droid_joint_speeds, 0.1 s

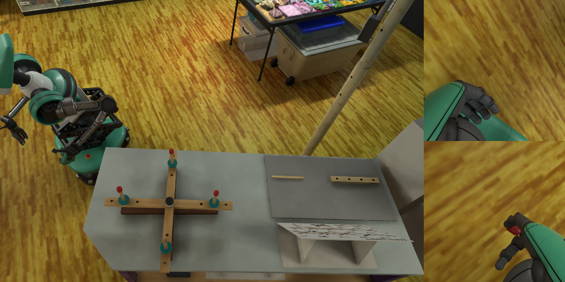R joints 12 31 -18 102 24 -75 112, 404 -227 309, 0 60 -80, -1 -80 -60, 76, tips 15 7 124, 22 129 107, 4 65 125, -13 130 104, -28 67 109. L joints -58 16 31 144 79 -49 44, 224 218 522, 7 -91 -42, -50 -39 77, 52, tips 15 -13 124, 21 -80 125, 4 -81 125, -12 -80 121, -27 -83 110. Torso joints 20. Base. Camera 220 1518 2077, -43 -41 -80, -75 65 8

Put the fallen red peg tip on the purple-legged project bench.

[0.16, 0.12, -0.17, 0.26, 0.00, -0.29, -0.32, 0.21, 0.000, 0.000, 0.000, 0.000, 0.000, 0.000, 0.000, 0.000, 0.000, 0.000, 0.000, 0.000, 0.000, 0.000, 0.000, 0.00, 0.00, 0.00, 0.00, 0.00, 0.00, 0.00, 0.45, 0.000, 0.000, 0.000, 0.000, 0.000, 0.000, 0.000, 0.000, 0.000, 0.000, 0.000, 0.000, 0.000, 0.000, 0.000, 0.000, 0.000, 0.000, 0.00]
